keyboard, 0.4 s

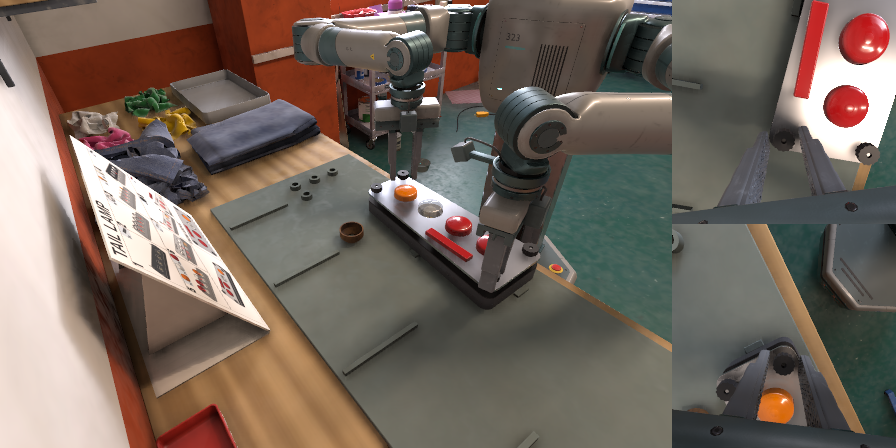R 122 470 766, 0 100 0, 100 0 -1, 36. L 222 470 441, 0 100 0, 59 0 80, 36. Base. Camera 546, -4 62 78, 100 7 0

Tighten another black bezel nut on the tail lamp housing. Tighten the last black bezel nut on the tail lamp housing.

R> q8 L> q8
